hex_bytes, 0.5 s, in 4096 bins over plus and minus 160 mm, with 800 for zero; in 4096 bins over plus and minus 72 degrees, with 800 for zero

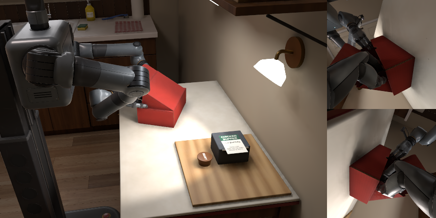R -104 672 1241, 94 29 -18, 19 0 98, 0, tips 17 38 123, 24 53 125, 6 52 123, -14 43 56. L -38 671 1452, 87 37 -32, 35 -3 93, 2, tips 15 -36 123, 24 -56 124, 6 -54 123, -14 -43 57. Base. Camera 770, -1 49 87, 100 3 0

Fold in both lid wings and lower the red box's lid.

800800800800800800FFF8008008008008008008008008008008008007F97FD800800800800CBE81787F8178047B380D8007928147FF82A863800800800
